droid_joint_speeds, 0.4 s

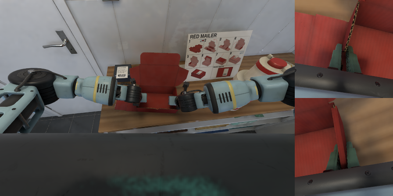R joints 106 37 -121 119 31 -68 106, 480 -172 26, 56 -2 -83, -4 -100 0, 13. L joints 98 22 -107 105 43 -72 93, 490 57 18, 45 -3 -89, -6 -100 0, 12. Torso joints 452. Base. Head 0 57. Camera 155 1 553, 54 0 -84, 0 -100 0

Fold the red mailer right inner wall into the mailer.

[-0.05, -0.02, 0.00, -0.05, -0.04, 0.01, 0.01, 0.94, 0.00, 0.00, 0.00, -0.01, 0.01, 0.00, -0.01, 0.90, -0.001, 0.000, 0.000, 0.000, 0.00, 0.00]
